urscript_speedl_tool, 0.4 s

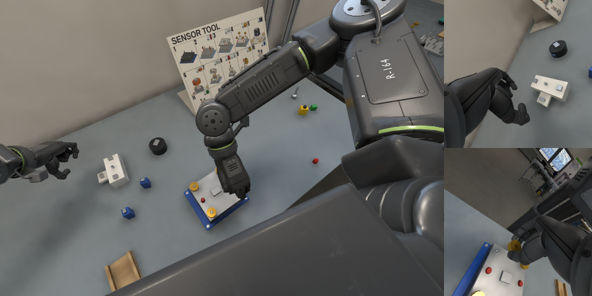R 39 459 177, 1 100 0, 46 0 -89, 19, tips 13 22 104, 20 53 105, 6 53 105, -8 36 47, -19 35 42. L -406 452 234, 0 100 0, -1 0 -100, 20, tips 14 -17 90, 14 -62 92, 5 -36 62, -8 -34 55, -18 -32 50. Base. Head -23 57. Camera 584, 0 84 54, 100 0 0

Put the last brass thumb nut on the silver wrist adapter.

speedl(in_tool([0.000, 0.000, 0.000, 0.00, 0.00, 0.00]), a=5) # right
rq_move(242) # right
set_thumb([0.000, 0.000, 0.000]) # right
set_index([0.000, 0.000, 0.000]) # right
set_middle([0.000, 0.000, 0.000]) # right
set_ring([0.000, 0.000, 0.000]) # right
set_little([0.000, 0.000, 0.000]) # right
speedl(in_tool([0.000, 0.000, 0.000, 0.00, 0.00, 0.00]), a=5) # left
rq_move(191) # left
set_thumb([0.000, 0.000, 0.000]) # left
set_index([0.000, 0.000, 0.000]) # left
set_middle([0.000, 0.000, 0.000]) # left
set_ring([0.000, 0.000, 0.000]) # left
set_little([0.000, 0.000, 0.000]) # left
set_base([0.006, 0.006, -0.114])
set_head([0.00, 0.00])
